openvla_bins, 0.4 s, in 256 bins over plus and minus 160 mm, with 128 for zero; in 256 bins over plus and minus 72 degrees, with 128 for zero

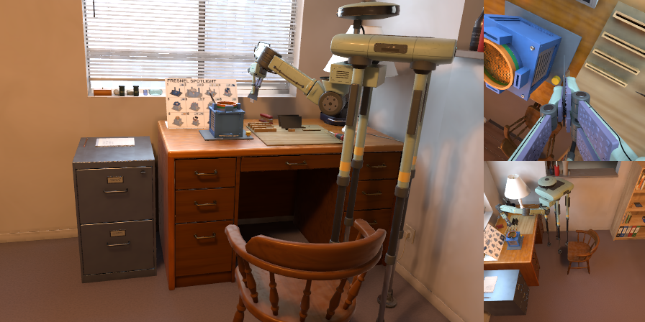R 67 -379 2332, -21 98 -3, 75 17 64, 1. Base. Camera 576, 5 -95 -31

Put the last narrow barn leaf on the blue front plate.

87 130 74 122 155 139 0 128 128 128
